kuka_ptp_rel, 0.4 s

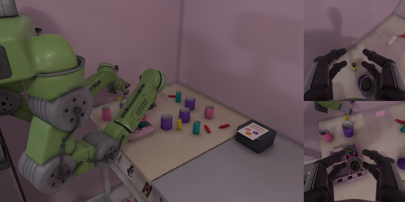R joints -17 -24 84 63 74 -120 86, 477 69 125, 17 62 -76, 96 -26 0, 39, tips 18 -28 146, 18 27 147, -18 28 146, -18 -28 147. L joints -1 -42 77 86 -1 -101 159, 508 322 99, 53 52 -67, 70 -72 0, 39, tips 18 27 146, 18 -27 146, -18 -27 146, -18 27 147. Torso joints 579. Base. Camera -31 -724 654, 51 72 -47, 81 -58 1

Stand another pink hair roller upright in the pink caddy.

R: PTP_REL {A1 0.03, A2 -1.11, A3 -5.69, A4 1.45, A5 -3.72, A6 6.44, A7 -6.37}
R: GRIP(39.2)
R: SET_middle({middle_x 0.0, middle_y 0.4, middle_z 1.3})
L: PTP_REL {A1 0.00, A2 -0.22, A3 -3.09, A4 -0.62, A5 -2.25, A6 4.45, A7 0.17}
L: GRIP(36.9)
L: SET_thumb({thumb_x 0.0, thumb_y -0.7, thumb_z 0.9})
L: SET_index({index_x 0.0, index_y -1.4, index_z 1.0})
L: SET_middle({middle_x 0.0, middle_y -0.4, middle_z 0.5})
L: SET_ring({ring_x 0.0, ring_y 1.3, ring_z 1.0})
